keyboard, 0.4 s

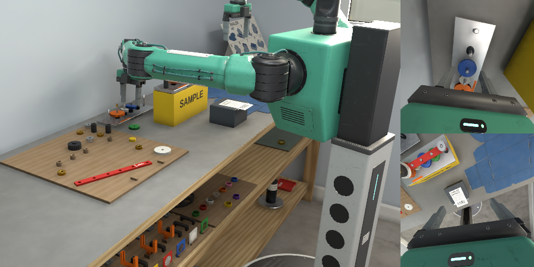R 149 311 1777, 0 100 0, 69 0 72, 110. L -263 574 1737, -4 100 -8, 87 0 -49, 60. Base. Camera 1496, 1 38 93, 100 -3 0

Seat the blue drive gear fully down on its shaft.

R> w1 L> f16 w1 k3 j2
